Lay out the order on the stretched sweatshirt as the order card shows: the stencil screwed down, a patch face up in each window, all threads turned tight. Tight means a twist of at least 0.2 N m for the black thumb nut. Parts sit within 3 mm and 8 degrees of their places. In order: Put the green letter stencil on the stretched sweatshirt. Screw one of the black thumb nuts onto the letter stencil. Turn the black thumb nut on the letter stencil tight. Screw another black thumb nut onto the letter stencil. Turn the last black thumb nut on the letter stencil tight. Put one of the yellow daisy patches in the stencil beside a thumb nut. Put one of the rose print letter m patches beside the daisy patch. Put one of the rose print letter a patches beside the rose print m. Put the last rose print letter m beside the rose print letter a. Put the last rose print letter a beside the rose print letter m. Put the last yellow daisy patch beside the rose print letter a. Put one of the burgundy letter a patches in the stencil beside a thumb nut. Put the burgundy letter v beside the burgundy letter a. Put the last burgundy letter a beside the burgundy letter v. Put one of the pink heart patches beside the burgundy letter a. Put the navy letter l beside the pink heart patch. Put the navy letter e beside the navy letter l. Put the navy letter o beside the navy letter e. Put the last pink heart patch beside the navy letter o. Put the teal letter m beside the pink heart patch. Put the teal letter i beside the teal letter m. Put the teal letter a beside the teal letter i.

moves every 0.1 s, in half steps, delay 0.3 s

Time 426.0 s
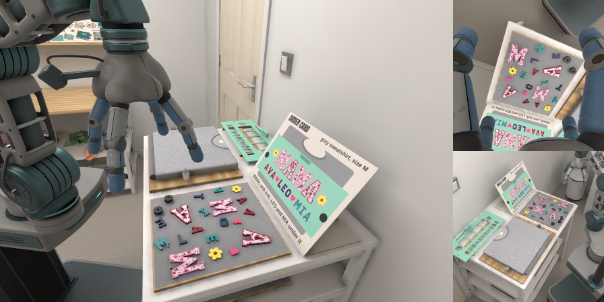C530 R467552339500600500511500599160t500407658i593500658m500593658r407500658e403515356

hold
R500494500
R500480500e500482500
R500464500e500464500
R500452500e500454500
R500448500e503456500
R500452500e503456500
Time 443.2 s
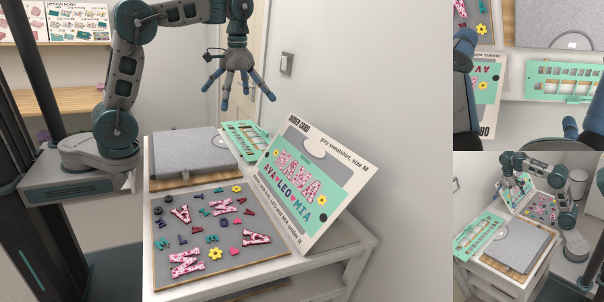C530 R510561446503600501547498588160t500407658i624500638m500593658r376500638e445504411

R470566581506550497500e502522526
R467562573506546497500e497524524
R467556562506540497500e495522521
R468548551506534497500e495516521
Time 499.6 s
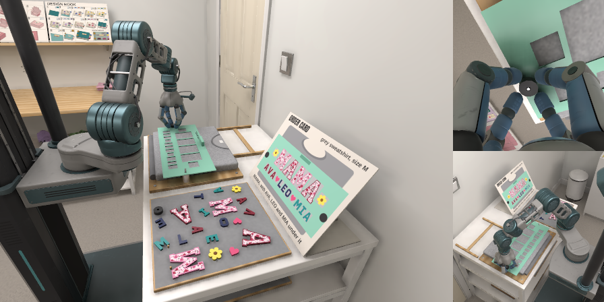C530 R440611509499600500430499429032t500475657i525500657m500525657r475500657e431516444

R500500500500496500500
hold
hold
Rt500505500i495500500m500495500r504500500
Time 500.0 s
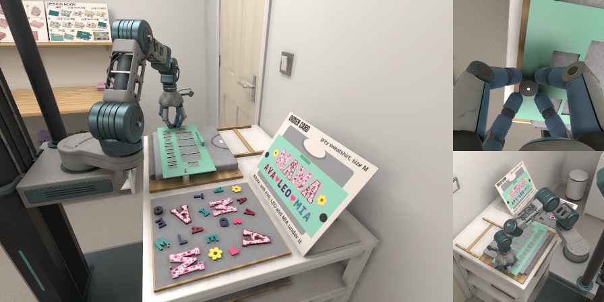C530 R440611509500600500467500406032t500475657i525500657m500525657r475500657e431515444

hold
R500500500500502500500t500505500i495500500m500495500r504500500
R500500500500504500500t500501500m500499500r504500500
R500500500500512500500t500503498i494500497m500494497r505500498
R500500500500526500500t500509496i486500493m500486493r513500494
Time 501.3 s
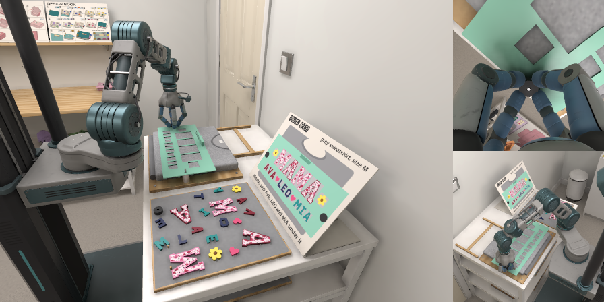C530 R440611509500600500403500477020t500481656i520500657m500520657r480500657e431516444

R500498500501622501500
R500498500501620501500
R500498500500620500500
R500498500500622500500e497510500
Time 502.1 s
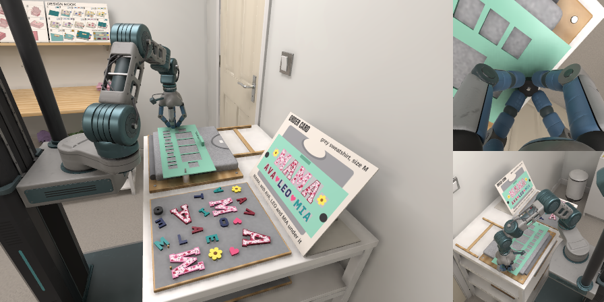C530 R440611509500600500498500600020t500481656i520500657m500520657r480500657e430517443

R501498501500622500500
R500498500500622500500e497508497
R501498499500622500500
R501498499500622500500
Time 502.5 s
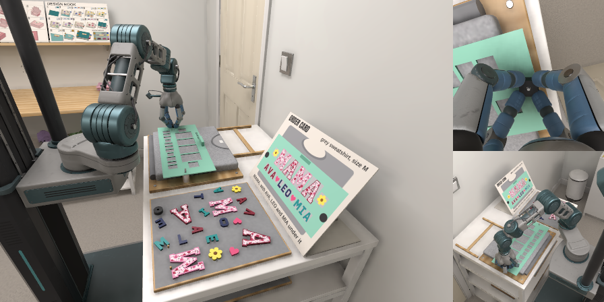C530 R440611509500600500576500565021t500480657i520500657m500520657r480500657e430518443

R500498500500624500500
R500498500501624499500
R500498500501624499500e495508494
R500498500500626500500
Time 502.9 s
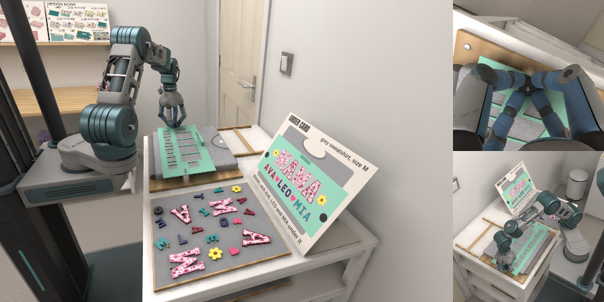C530 R440611509500600499599500483020t500480656i519500657m500519656r480500656e430519443

R499500499501626501500
R499500499500616500500i482500491m500480490r523500488
R499502499500574500500
R500508500500530500500t500508497i486500493m500484492r517500492
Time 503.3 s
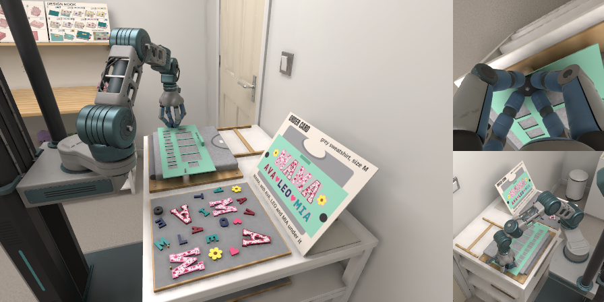C530 R440611509500600500548500412019t500481656i518500656m500519656r480500656e430520443

Rt500506497i488500493m500488493r512500493
Ri487500493m500486493r513500493
R500512500t500507496i486500491m500485491r515500492
Rt500506497i488500493m500487493r512500493
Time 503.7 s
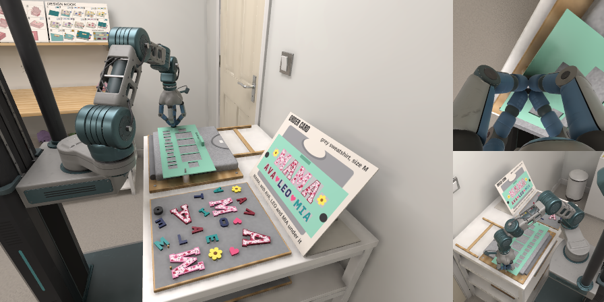C530 R440610509500600501506501400009t500486654i513500654m500514654r485500654e429520442

R500512500499500501500t500499500i497500498m500497498r504500498
R500512500499494501500t500491503i508500502m500507502r493500502
R500512500500484500500t500488503i512500503m500511503r489500503
R500510500500458500500t500487504i514500504m500513504r487500504
R499510499499420499500i513500504m500514505r487500505e498502504
R501510499499392499500t500498501i504500502m500515506r494500503e499502501
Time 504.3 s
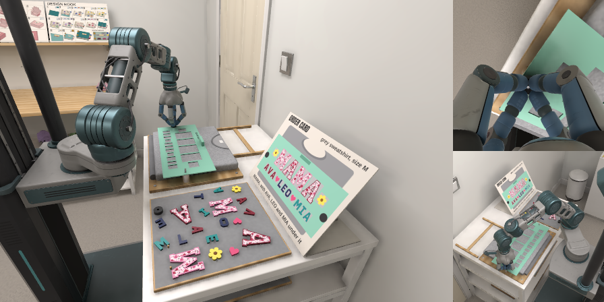C530 R440610509500600501509501400012t500484654i515500654m500515654r485500654e430520442

R500504500500382500500t500501500i500500501m500508502r499500500e501498501
R500498500500382500500i498500499m500499500r502500499
R500500500500382500500m500496499
R500500500500382500500
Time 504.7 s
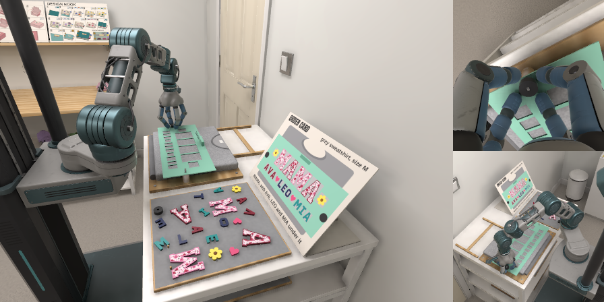C530 R440611509500600500556500417035t500473658i528500658m500527658r473500658e429520443

R500500500500384500500e500500500
R500500500500384500500
R500500497500384500500
R500500500500408500500
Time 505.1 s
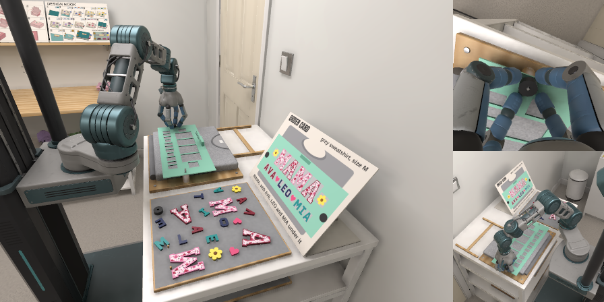C530 R440611509500600500600500500033t500474657i526500657m500526658r474500657e430518443

R501500501500454500500
hold
hold
hold
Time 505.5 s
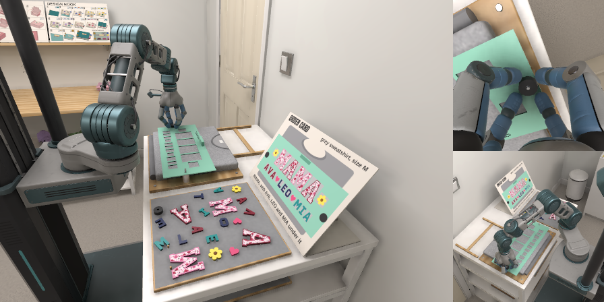C530 R440611509500600501575500566033t500474657i526500657m500526658r474500657e430518443

hold
hold
hold
R499502499
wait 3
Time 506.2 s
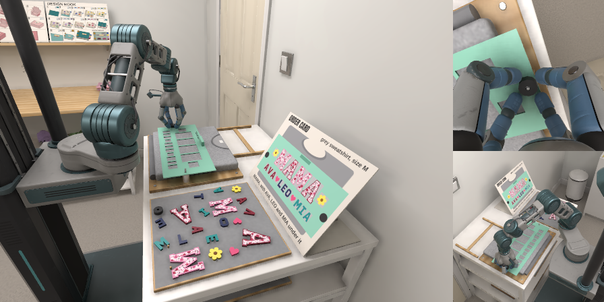C530 R440611509500600500575500567033t500474657i526500657m500526658r474500657e430518443

Rt500505500i496500500m500494499r505500500
hold
Rt500505500i496500500m500495500r505500500
R500500500500504500500i496500500m500498500r505500500
R500500500500512500500t500499500i498500500m500501500r501500500
R500500500500526500500t500506497i492500496m500491496r508500496
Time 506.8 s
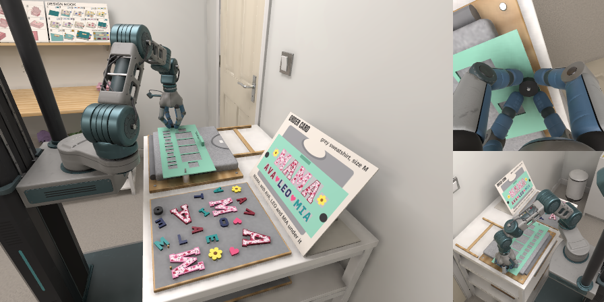C530 R440611509500600500575500567025t500478657i523500657m500522657r477500657e430518443

R500500500500560500500t500512494i484500492m500482491r516500491e497510500
R500500500500596500500t500516492i478500488m500477487r522500487
R500498500500614500500t500514493i480500489m500479488
R501498501500618500500r520500489
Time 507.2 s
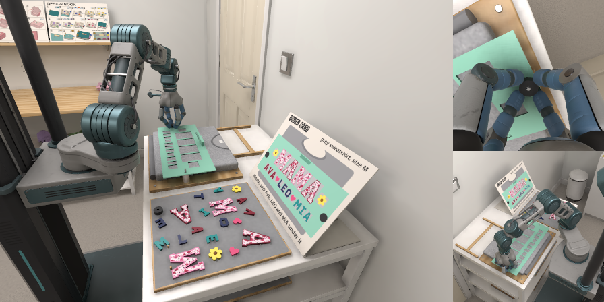C530 R440611509500600500581500559023t500479657i521500657m500521657r479500658e430518443

R501498501500620500500
R501500499500620500500m500478488e497508497
R501498499500618500500
R501498499500620500500
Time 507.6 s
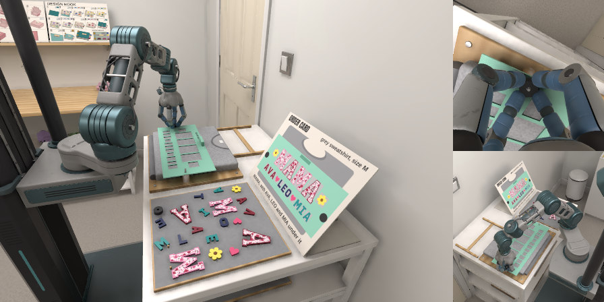C530 R439611509500600500599500488020t500481656i519500656m500520657r480500657e430519443

R503500500500622500500
R500500500500612500500
R500500500500572500500
hold
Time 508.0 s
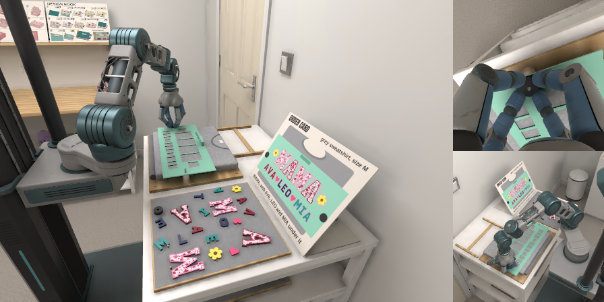C530 R439611509500600500556500417020t500481656i520500656m500520657r481500656e430520443

hold
hold
Rt500507497i490500495m500489495r511500495
Rt500499500i501500500m500501500r499500500
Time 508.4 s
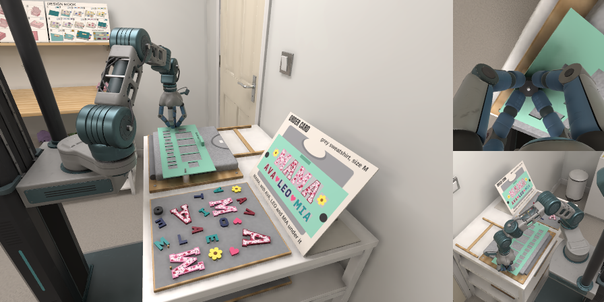C530 R440611509500600500508500400020t500481656i520500656m500520657r480500657e430520443

Rt500498500i502500500m500502500r498500500
Rt500496500i504500500m500504500r496500500
R500500500t500496500i504500500m500504500r497500500
Ri503500500
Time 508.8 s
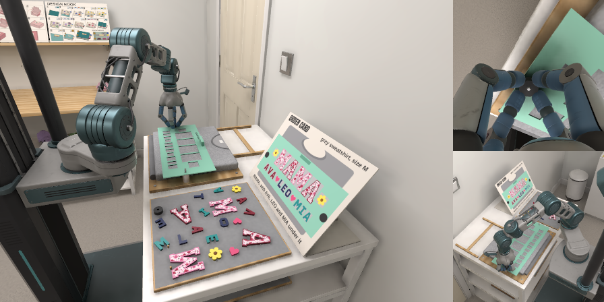C530 R440611509500600500508500400022t500480657i521500656m500521657r479500657e430520443

Rt500498500r498500500
Rt500498500i502500500m500502500r498500500
R500498500r498500500
R500496500i502500500r498500500
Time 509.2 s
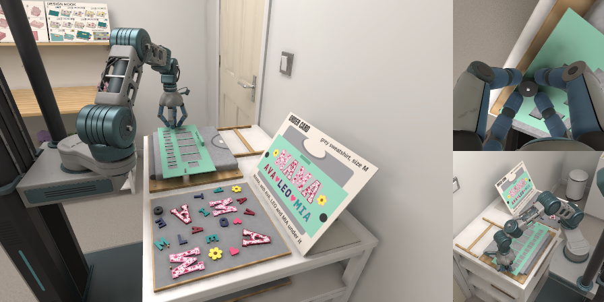C530 R440611509500600500506500400032t500475657i525500657m500526657r475500657e430520443

R500488500i501500500
R500476500i501500500e498498491
R500470500t500499501i501500501
R499476499
R502480493500492500500
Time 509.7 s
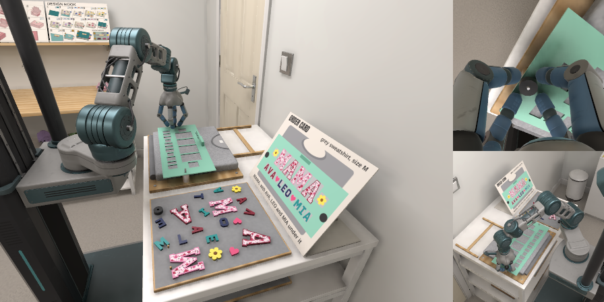C530 R440610509500600500506500400035t500473657i527500657m500527657r473500657e430520442

R502476482500474500500
R505476461500448500500
R507486437500418500500
R512494411500400500500
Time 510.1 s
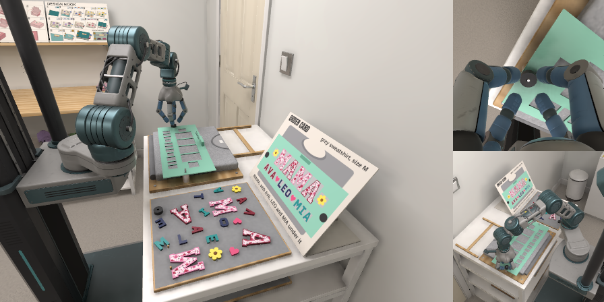C530 R440605509500600500507500400036t500472658i528500657m500527657r473500657e429519440

R513498389500394500500
R515498376500392500500
R516498372499390499500
R516500372497390500500
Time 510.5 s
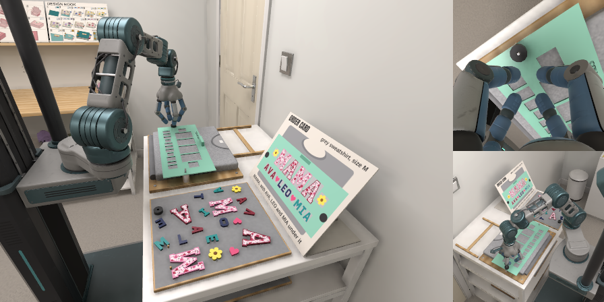C530 R441602496500600500558500419036t500472658i528500658m500527657r473500657e428512429

R516500372497392500500
R516500372499392501500
R515500370497392500500
R515500370497392500500
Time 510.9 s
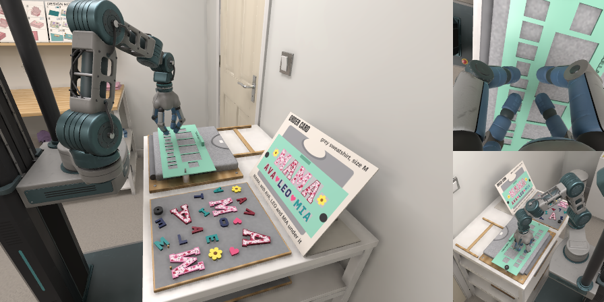C530 R444601473501600501597500475036t500472658i528500658m500527657r473500657e422504408

R516500372497392500500
R519500372497390500500
R516498372497390500500
R516498375497394500500
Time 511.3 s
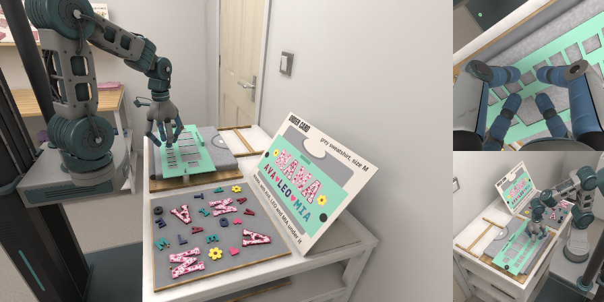C530 R447602446500600501586499552036t500472658i528500658m500527657r473500657e414501388

R515500379499398499500
R516502380497400500500
R517506382497398500500
R517516385497398500500
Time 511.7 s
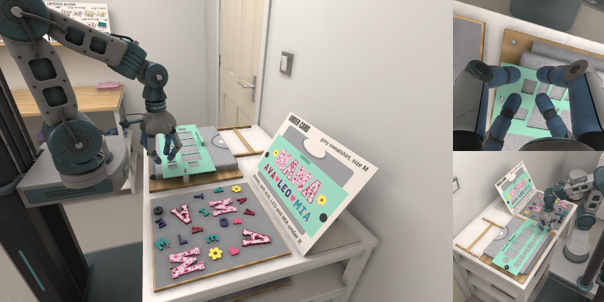C530 R450601415500600501513499599036t500472658i528500658m500527657r473500657e401501376

R515532395497396497500
R513546413497402497500
R509548441499424499500e536502495
R506542465499450499500e530506492
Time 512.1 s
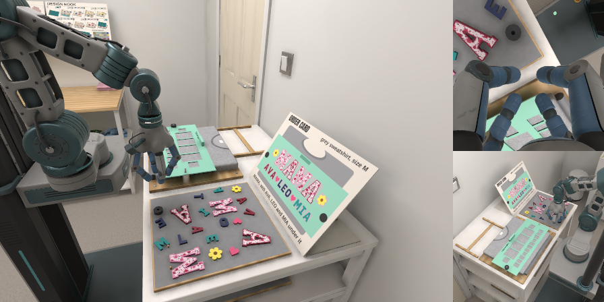C530 R452603393499600501450499587036t500472658i528500658m500527657r473500657e393501376

R502530485499476499500e521506497
R506518497e513504499
R503510500
hold
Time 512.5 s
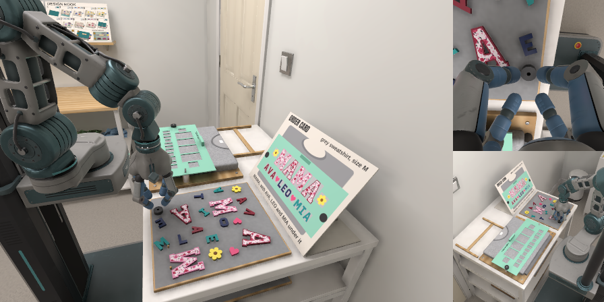C530 R454612377499600501409499541036t500472658i528500658m500527657r473500657e399501376

hold
hold
R501512501
R500522503
